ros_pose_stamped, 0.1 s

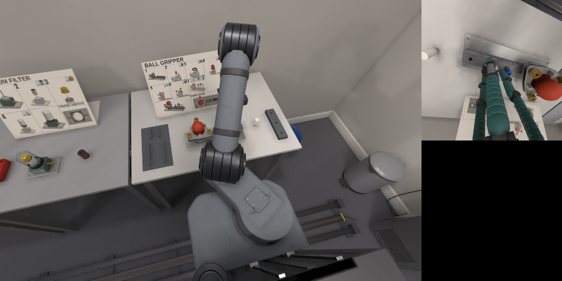R 524 -60 90, 0 0 -100, -86 50 0, 38. Camera 7 153 843, 51 -12 -85, -23 -97 0
pose: {position: {x: 0.5244, y: -0.0599, z: 0.0895}, orientation: {x: -0.498, y: 0.867, z: -0.002, w: 0.001}}
gripper: {position: 0.0385}

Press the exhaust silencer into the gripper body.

pose: {position: {x: 0.5258, y: -0.0689, z: 0.1159}, orientation: {x: -0.504, y: 0.864, z: -0.003, w: 0.001}}
